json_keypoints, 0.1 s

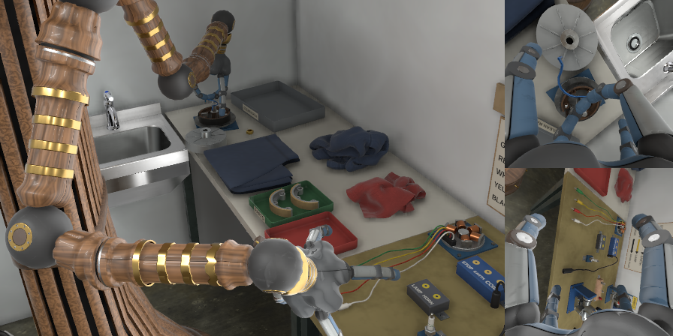R 461 -478 206, 48 55 -68, 88 -31 37, 195, tips 0 -110 179, 109 0 179, 0 109 179, -109 0 179. L 301 693 124, -29 -6 -95, -87 -39 29, 0, tips 0 8 161, 116 0 177, 0 -8 162, -116 0 177. Base. Camera 219 -1336 962, 10 87 -49, 99 -14 -5
{"right": {"points": [402.5, -543.8, 287.6, 366.2, -444.2, 166.1, 554.8, -512.0, 245.1], "thumb": [0.0, -109.6, 178.9], "index": [109.4, 0.0, 179.0], "middle": [0.0, 109.4, 179.0], "ring": [-109.4, 0.0, 179.0]}, "left": {"points": [336.8, 699.5, 238.5, 292.7, 688.8, 127.0, 310.2, 696.5, 121.1], "thumb": [0.0, 8.1, 161.5], "index": [115.6, -0.1, 177.2], "middle": [-0.3, -8.4, 161.8], "ring": [-115.5, 0.0, 176.8]}, "base": [0.0, 0.0, 0.000]}

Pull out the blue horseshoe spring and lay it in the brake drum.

{"right": {"points": [402.2, -544.3, 287.4, 365.9, -444.6, 166.0, 554.5, -512.5, 245.0]}, "left": {"points": [321.4, 655.6, 220.8, 278.7, 642.5, 109.0, 295.5, 651.6, 103.3], "thumb": [0.0, 0.0, 154.5], "index": [114.8, -0.1, 176.6], "middle": [-0.3, 4.6, 150.7], "ring": [-115.6, 0.0, 176.7]}, "base": [-0.1, 0.1, 0.000]}
